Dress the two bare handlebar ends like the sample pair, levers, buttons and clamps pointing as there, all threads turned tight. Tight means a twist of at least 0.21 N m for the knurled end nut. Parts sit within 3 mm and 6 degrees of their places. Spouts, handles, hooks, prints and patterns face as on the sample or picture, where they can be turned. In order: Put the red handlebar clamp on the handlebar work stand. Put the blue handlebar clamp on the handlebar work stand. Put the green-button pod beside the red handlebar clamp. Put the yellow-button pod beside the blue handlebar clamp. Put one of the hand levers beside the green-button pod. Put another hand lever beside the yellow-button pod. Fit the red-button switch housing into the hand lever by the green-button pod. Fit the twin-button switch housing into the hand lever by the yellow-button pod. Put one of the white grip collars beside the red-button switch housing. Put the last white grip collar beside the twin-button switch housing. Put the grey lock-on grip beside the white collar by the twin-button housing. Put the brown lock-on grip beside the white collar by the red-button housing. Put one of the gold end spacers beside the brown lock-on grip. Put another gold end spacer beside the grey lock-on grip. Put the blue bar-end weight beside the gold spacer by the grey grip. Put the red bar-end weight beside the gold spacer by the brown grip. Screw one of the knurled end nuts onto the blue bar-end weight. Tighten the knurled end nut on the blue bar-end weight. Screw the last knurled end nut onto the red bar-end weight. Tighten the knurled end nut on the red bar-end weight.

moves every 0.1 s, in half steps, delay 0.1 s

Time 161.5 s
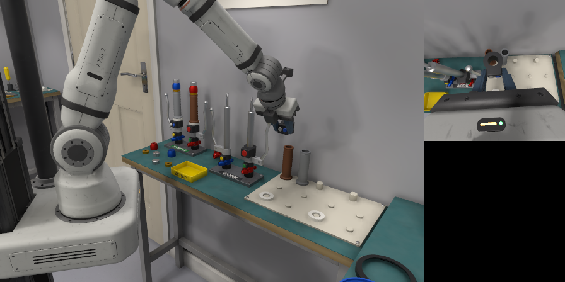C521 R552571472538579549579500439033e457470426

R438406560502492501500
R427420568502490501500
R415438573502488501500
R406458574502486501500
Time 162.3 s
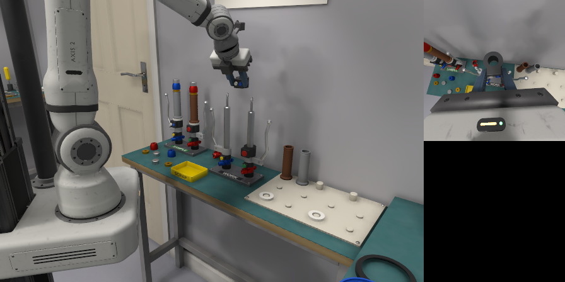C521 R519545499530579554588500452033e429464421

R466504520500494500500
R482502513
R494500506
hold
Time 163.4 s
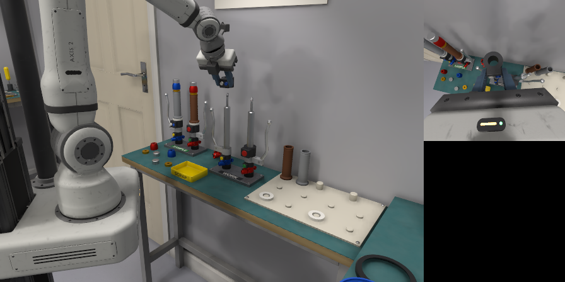C521 R510546505527579555590500457033e426464420

R499548497
R499564497
R500562500
R500548500
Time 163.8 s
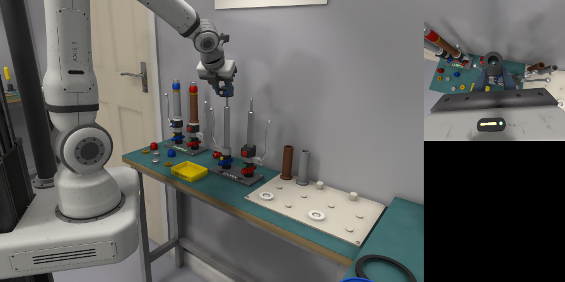C521 R510555505527579555590500457033e430464423

R498538499
R500536500
R500548500
R501564498
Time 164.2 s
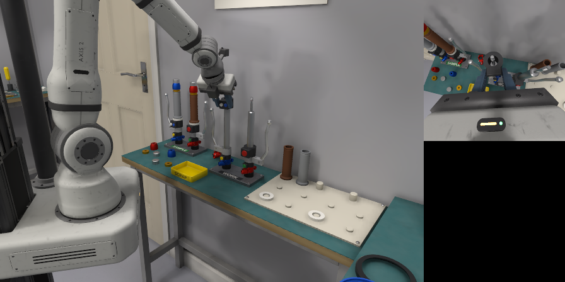C521 R510564505526578556590500457033e434464426

R499572497499504502500
R498570499500506500500
R498562499500508500500
R498552499500510500500
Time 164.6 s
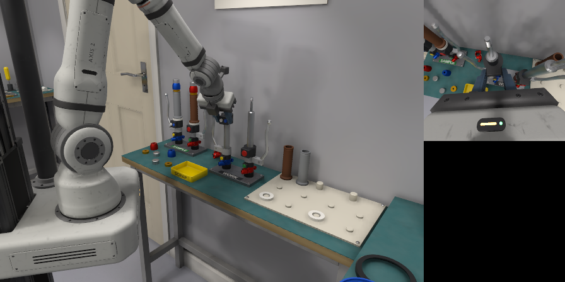C521 R510579505527579555590500456033e442466433

R498544499500512500500
R496538498498512499500
R496534498498512499500
R496530498500512500500
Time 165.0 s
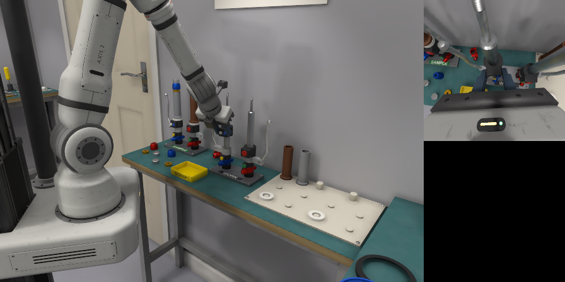C521 R510589505532579553586500449033e448469438

R496528498499514502500
R496528498499514502500
R496528500500514500500
R496526500500514500500
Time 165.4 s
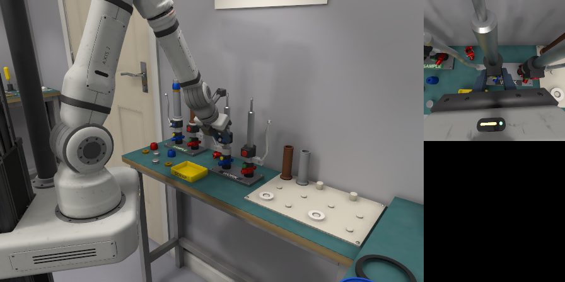C521 R509596506536579550581500441033e451471443

R498520499500510500500
R499514497
R499506497
hold
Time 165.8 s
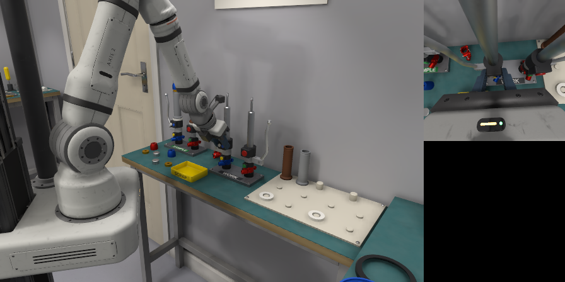C521 R509600506540579547576500435033e453473447

hold
R500498500500500500500
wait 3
R500500500
hold
hold
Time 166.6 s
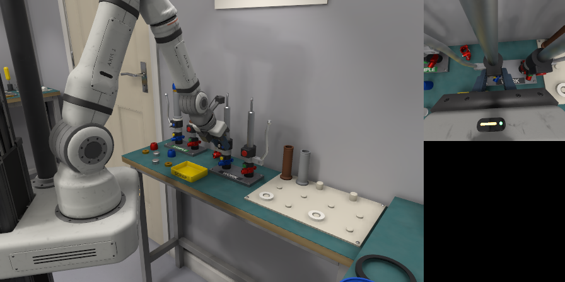C521 R509601506540579547576500436033e454473448

hold
R500500500500500500511
hold
hold
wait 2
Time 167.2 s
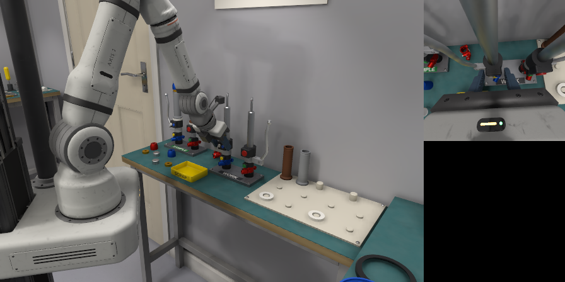C521 R509601506540579547576500436044e454473448

hold
R495490493
R490478485
R486466475
R491460466500502500512
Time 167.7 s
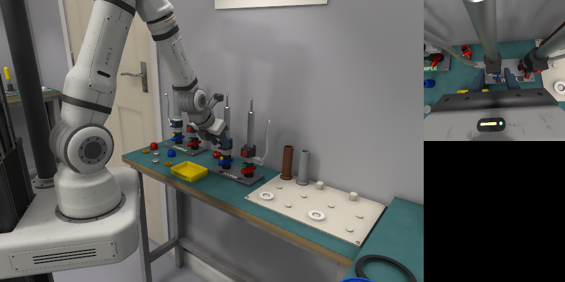C521 R508598504540579547576500436044e451471445

R511466454502504496500
R537480440503504495500
R564496428501508494500
R578510415500512496500
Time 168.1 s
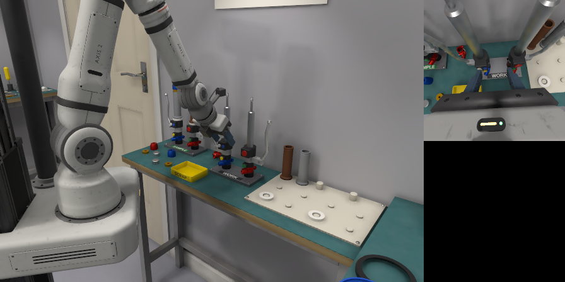C521 R512592493543577547575499434056e446468436

R581520409499516497500
R583524406499520497500
R582528408503520495500
R582528408506518494500
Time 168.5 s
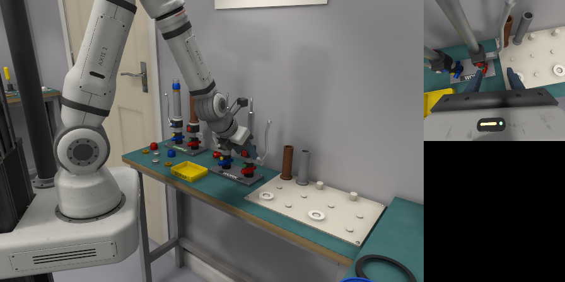C521 R529596473550576542566497425056e456470432

R583528406507518492500
R582528408507518490500
R580530407507518490500
R581528409507518490500
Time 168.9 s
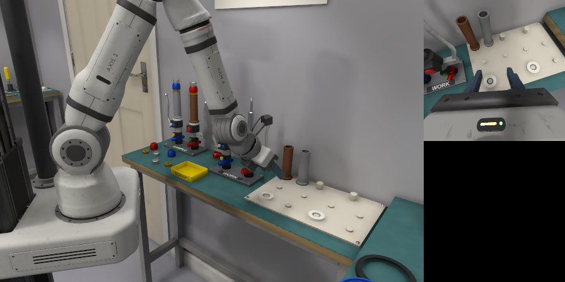C521 R547603453559570539556499417056e471476426

R576526414507516490500
R567524422506514489500
R551518439505512491500
R537512456504508493500
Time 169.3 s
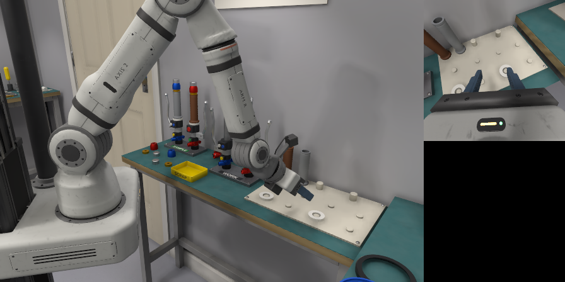C521 R562608435568564536547500412056e484484417

R521508473502504496500
R512504486501502498500
hold
hold
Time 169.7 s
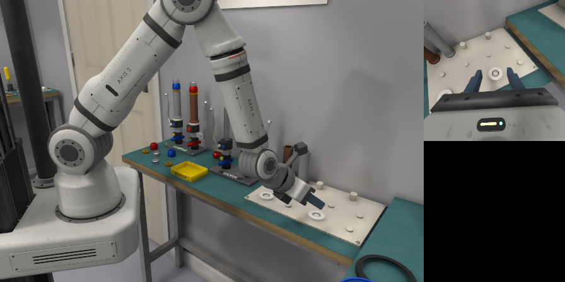C521 R566610430570562535544500410056e489488413

R500500500
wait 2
R502506501
R507514504
R514528508
R519538508
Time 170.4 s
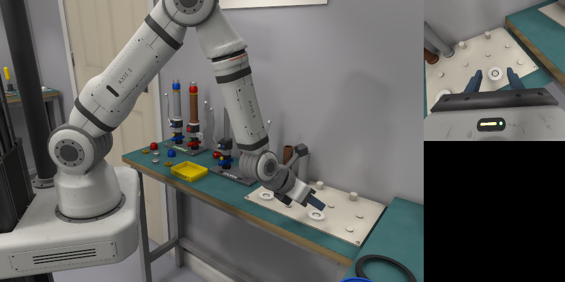C521 R567611431571562535544500410056e490489413

R519542508
R516538509
R512528507
R509518505
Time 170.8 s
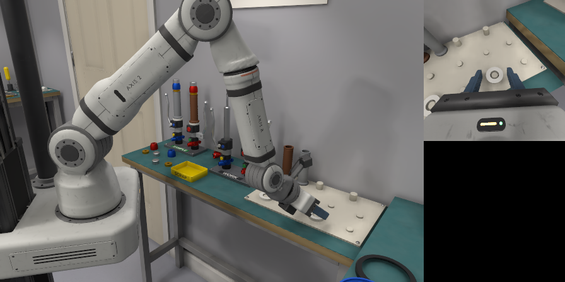C521 R571620432570562535544500410056e497496414

R504508502
hold
hold
R498500499500500500474
hold
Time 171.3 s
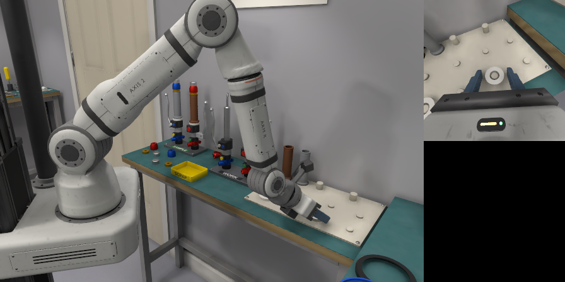C521 R572622433571562535544500410056e499498414

hold
hold
hold
hold
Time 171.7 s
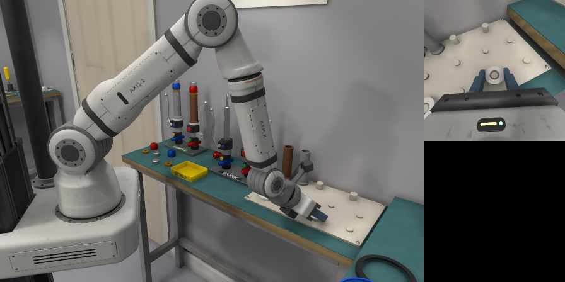C521 R572622433571562535544500410040e499498414

hold
hold
R500488500
R499474502
R495452509500498500500
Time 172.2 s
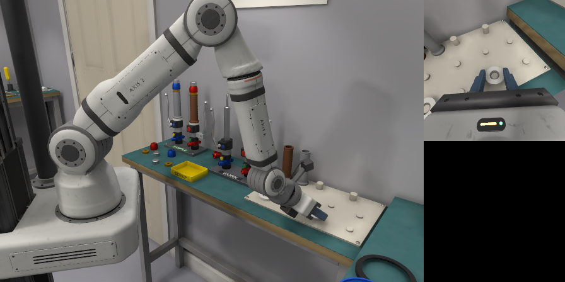C521 R572621433571562535544500410039e499498414

R490434519500494500500
R478418540499486502500
R466410559501478503500
R460406569502474501500
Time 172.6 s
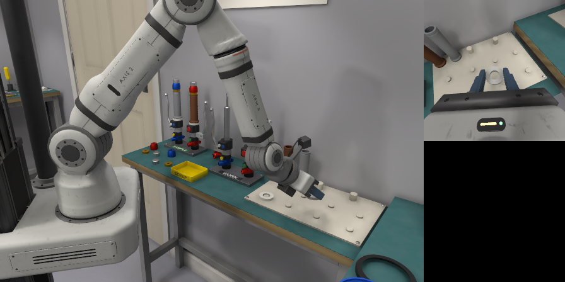C521 R568606439567562539550500414039e489488417

R459406571500474500500
R456408574500476500500
R456408574502478501500
R455408571503478499500
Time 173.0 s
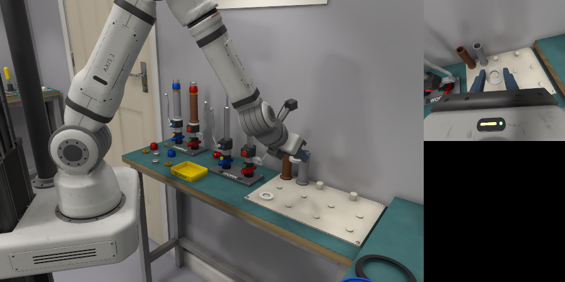C521 R559586455559563551565500424039e471476421

R455410571501478498500
R454410573501478498500
R453408575503480499500
R451410574503480499500
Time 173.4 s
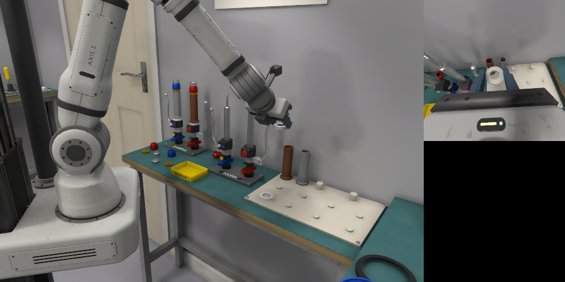C521 R549566470551562560576500435039e453468423

R451414574503480499500
R449428573504480500500
R450444568504480500500
R456472556500482500500
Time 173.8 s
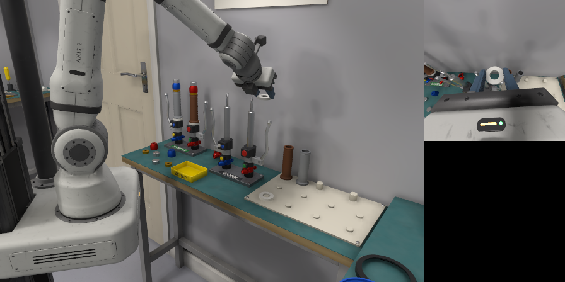C521 R538549486542560568585501447039e439465423

R465496540497486501500
R478506524497490501500
R490506510
R496504503500498500500
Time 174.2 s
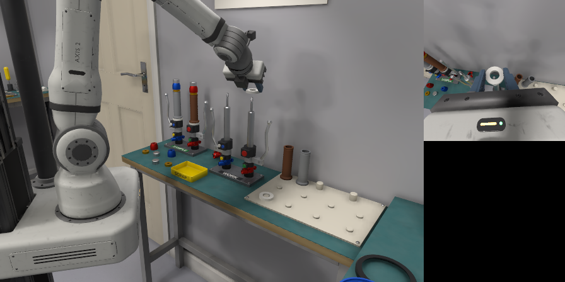C521 R532547494536561570589500455039e436465423

hold
hold
R500500500
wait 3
R500512500
R500526500
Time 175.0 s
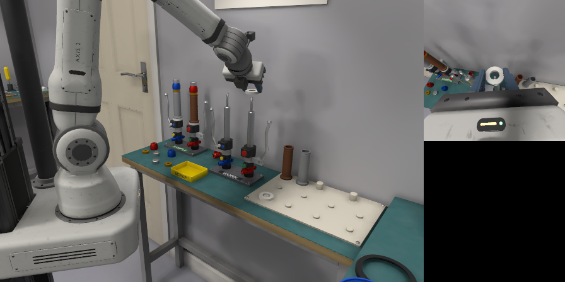C521 R532548494535561571589500455039e436465423

R501546503
R501560503
R500556500
R500542500
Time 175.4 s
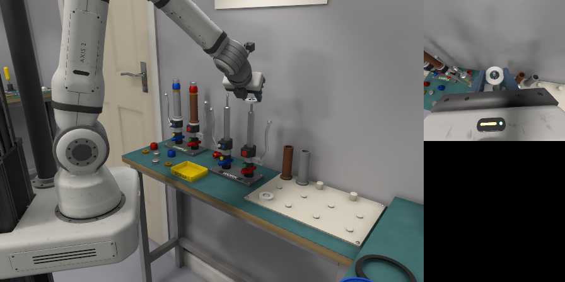C521 R532557494535561571589500455039e442466426

R498534499498500499500
R500536500
R500554500
R500574500
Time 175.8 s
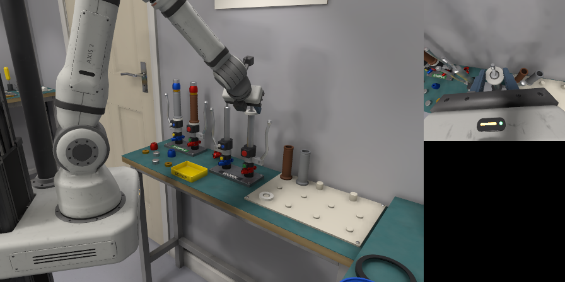C521 R532566494535562570589500455039e447467428

R500590500
R500594500
R498580499
R498558499
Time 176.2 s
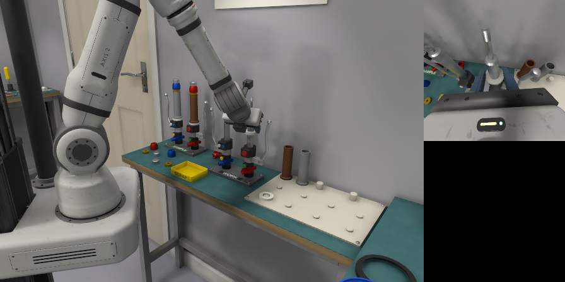C521 R532584495535561571589500455039e461472433

R500534500
R500518500
hold
hold
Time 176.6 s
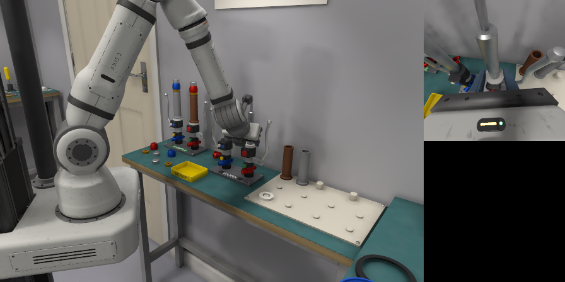C521 R532593495535561570589500455039e468476436

R500500500
hold
hold
hold
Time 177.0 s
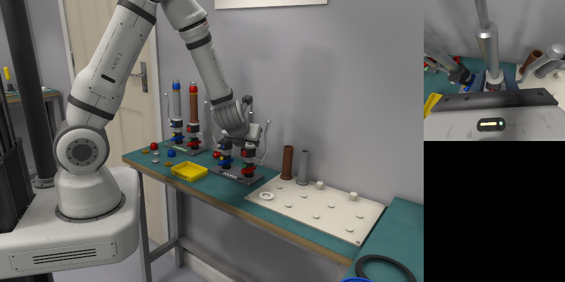C521 R532593495535561571589500455039e468476436

R500500500500500500511
hold
hold
hold
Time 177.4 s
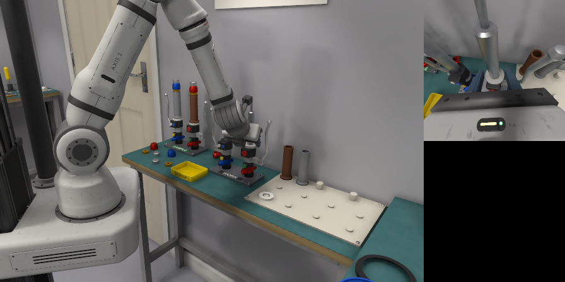C521 R532593495535561570589500455050e468476436

hold
hold
R496492491
R492484482
R483472468
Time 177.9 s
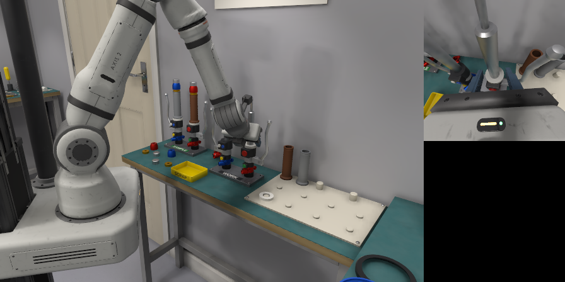C521 R531592493535561570589500455050e468476436

R478464456500500500505
R471462439498496499500
R472470426497494496500
R479494416494494499500
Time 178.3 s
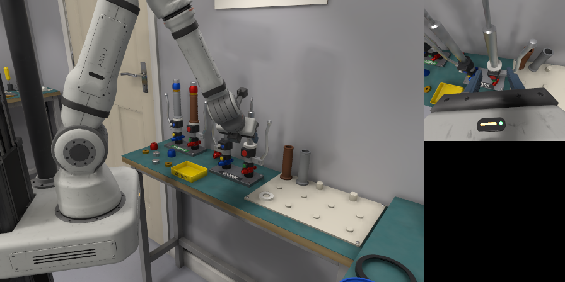C521 R526585482535562571590499457055e459471429

R493522412492492502500
R518554416490492506500
R540576426491492509500
R552582442493492508500
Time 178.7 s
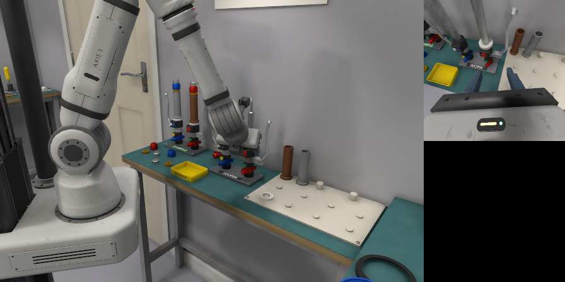C521 R527592464529566569592498462055e461471422

R553578456494494506500
R545562472496496503500
R535544482498496499500
R522526489
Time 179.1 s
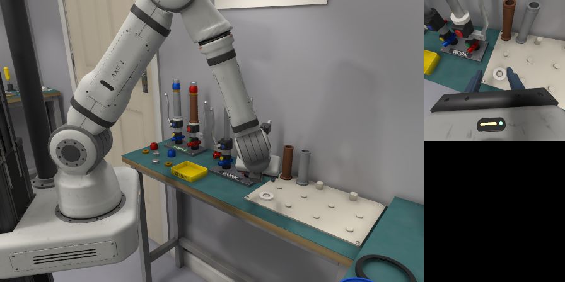C521 R537607456524569568594501466055e481482417

R510514494
R503506499
hold
hold
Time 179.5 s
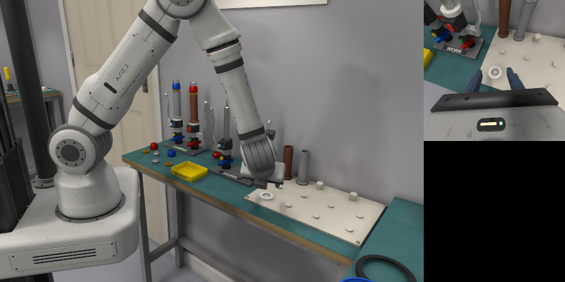C521 R539610455524569568594500467055e485485416

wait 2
R501506503
R503514506
R504528514
R504540518
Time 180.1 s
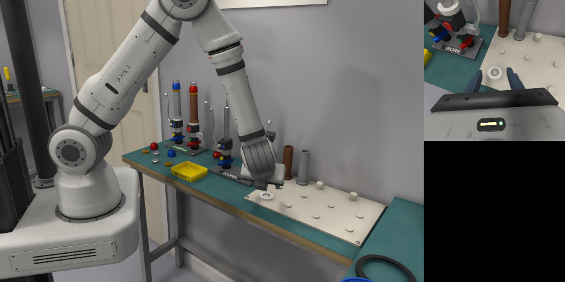C521 R540612456524569568594500467055e487486417

R506544519
R507540517
R504528514
R502518508
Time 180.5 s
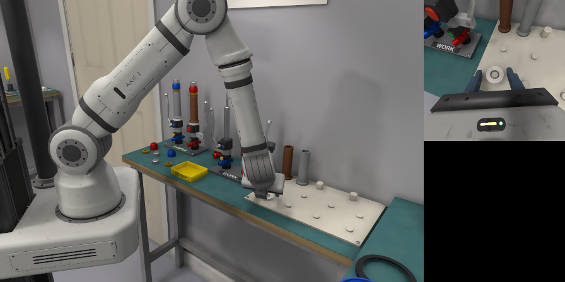C521 R541621460524569568594500467055e494492419

R503508504
hold
hold
hold
R500500500500500500475
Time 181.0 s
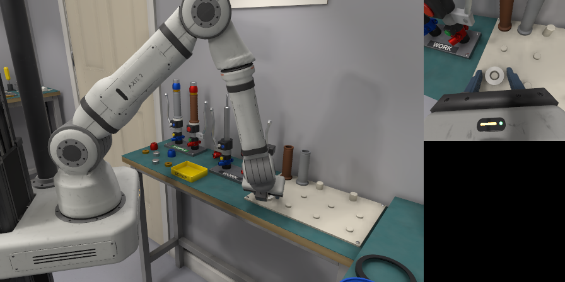C521 R541623460524569568594500467055e496494420

hold
hold
hold
hold
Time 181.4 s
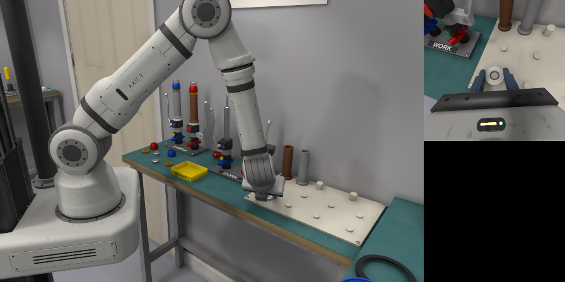C521 R541623460524569568594500467040e496494420

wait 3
R498486499
R497472501
R493448508500498500500
R487426516500496500500
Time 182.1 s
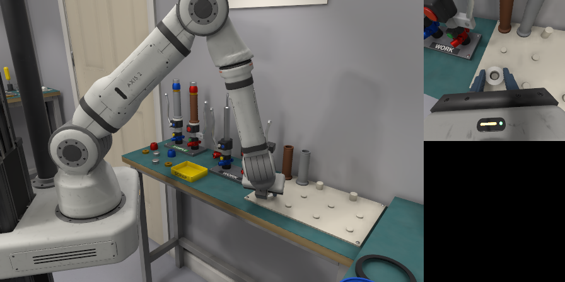C521 R541620460524569568594500467039e494492420

R473408533499494502500
R461398547499492502500
R455394553500490500500
R454394555500490500500
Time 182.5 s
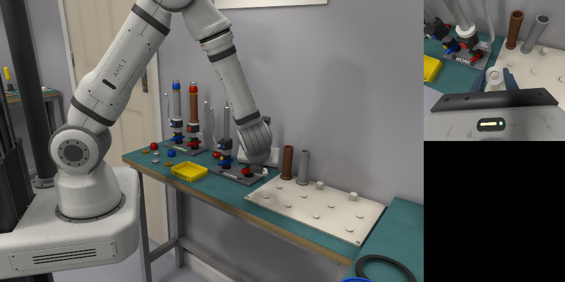C521 R536601467521570568596500471039e477479423

R452394556502492501500
R451396558502494501500
R453396558502494501500
R455396562503494499500
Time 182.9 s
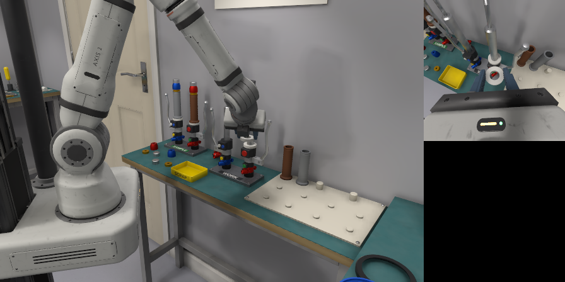C521 R525578479517570569597500476039e454469425

R461396568
R468400571503498499500
R476414578504498500500
R481432581
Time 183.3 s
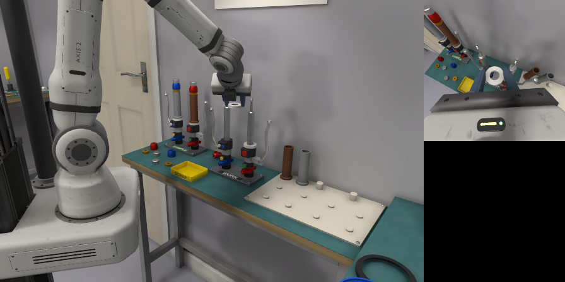C521 R517556494516569570598500478039e436464423

R484462571
R487490557500498500500
R492504536497498501500
R495506518
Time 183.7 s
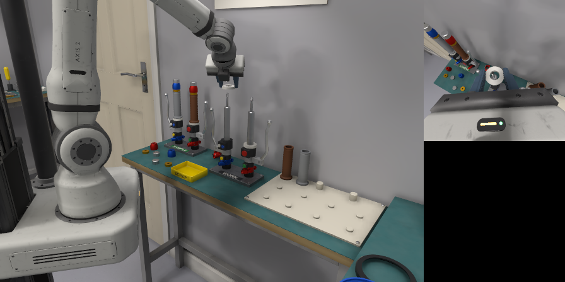C521 R513547509515569571598500480039e434464424

hold
R500502500
hold
R500500500
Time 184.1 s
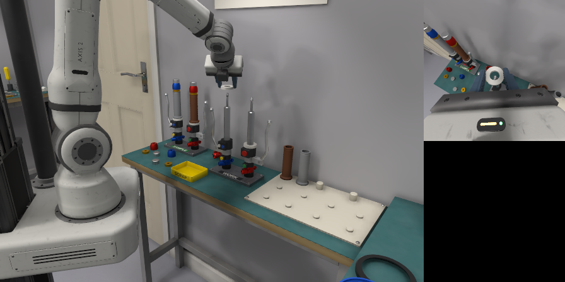C521 R513548511514569571598500480039e435464425

hold
hold
hold
R500512500
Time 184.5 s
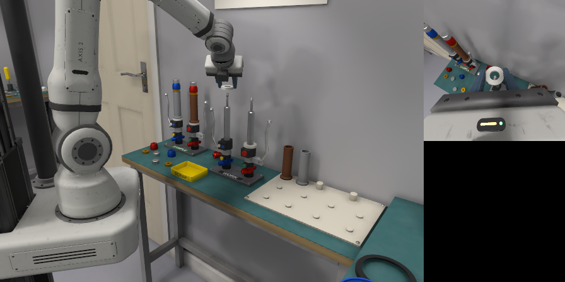C521 R513548511514569571598500480039e435464425

R500526500
R502546501
R501560503
R499556502
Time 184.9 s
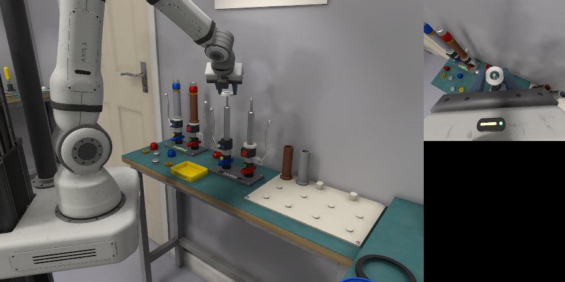C521 R513555511514569571598500480039e437465427

R500544500
R499536497
R500538500
R500554500
